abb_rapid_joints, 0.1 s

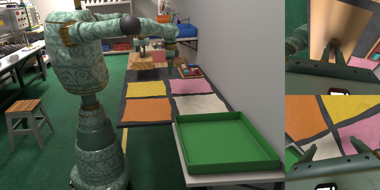R joints 102 25 -112 79 -104 88 -144, 532 -149 170, 0 0 -100, 20 98 0, 110. L joints 92 58 -98 123 116 -100 5, 377 244 163, -1 0 -100, 100 -1 -1, 18. Torso joints 435. Base. Camera 379 -1360 583, -1 91 -42, 100 -2 -7
T_ROB_R: MoveAbsJ [102.2,24.7,-111.9,78.7,-103.8,88.2,-143.6], vmax, fine, tool0;
T_ROB_R: g_MoveTo 110.0;
T_ROB_L: MoveAbsJ [92.4,58.0,-97.9,122.6,116.1,-99.8,4.8], vmax, fine, tool0;
T_ROB_L: g_MoveTo 17.6;
Set_torso [435.1];
Set_base [0.0,0.0,0.0];

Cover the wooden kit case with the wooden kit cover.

T_ROB_L: MoveAbsJ [93.0,57.6,-97.7,122.0,116.9,-100.4,4.7], vmax, fine, tool0;
T_ROB_L: g_MoveTo 0.0;
Set_base [0.1,0.1,0.0];
